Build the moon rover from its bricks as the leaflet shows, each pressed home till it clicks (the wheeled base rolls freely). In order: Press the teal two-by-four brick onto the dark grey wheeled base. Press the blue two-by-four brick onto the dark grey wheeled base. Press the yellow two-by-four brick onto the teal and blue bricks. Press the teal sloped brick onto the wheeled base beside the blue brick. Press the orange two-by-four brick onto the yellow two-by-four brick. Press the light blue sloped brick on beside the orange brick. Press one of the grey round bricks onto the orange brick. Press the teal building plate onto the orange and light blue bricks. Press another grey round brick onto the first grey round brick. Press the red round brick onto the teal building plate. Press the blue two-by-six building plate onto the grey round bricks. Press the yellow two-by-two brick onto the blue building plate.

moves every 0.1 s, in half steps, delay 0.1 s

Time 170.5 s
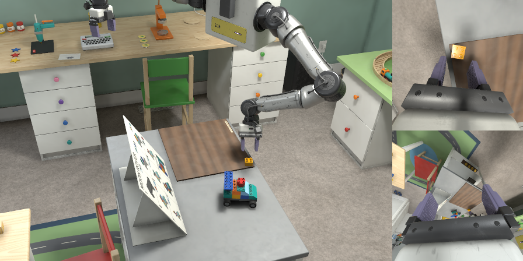C536 R400696694503599489551508585094e412670777 L559788603499591458400500502046e628707601

L499528464500498500500
L498534467
L498534476
L498526486
L500518494
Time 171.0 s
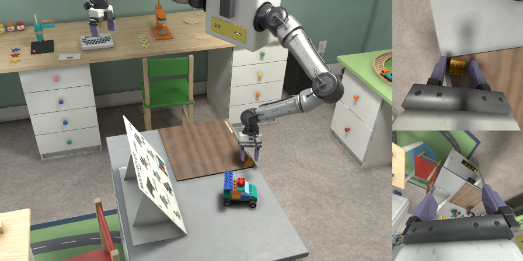C536 R400696694503599489551508585094e412670777 L558796595499591458400500501046e626709601

L500510500
hold
hold
L500500500500500500460
L500500500500500500460
L500500500500500500460
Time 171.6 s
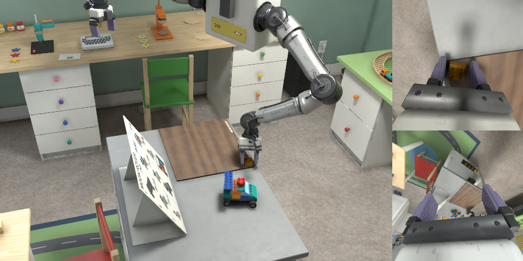C536 R400696694503599489551508585094e412670777 L558797595499591458400500501041e625710601

L500500500500500500460
L500500500500500500467
hold
hold
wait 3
L500488500
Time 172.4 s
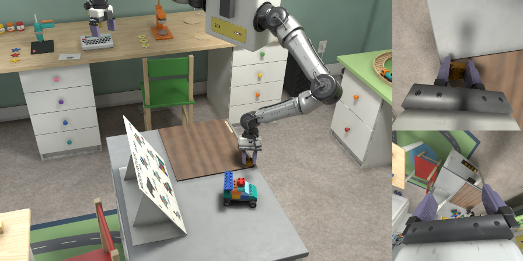C536 R400696694503599489551508585094e412670777 L558797595499591458400500501030e625710601

L500472500
L499458496
L495448488
L483442467
L472444445500502500500e493468485
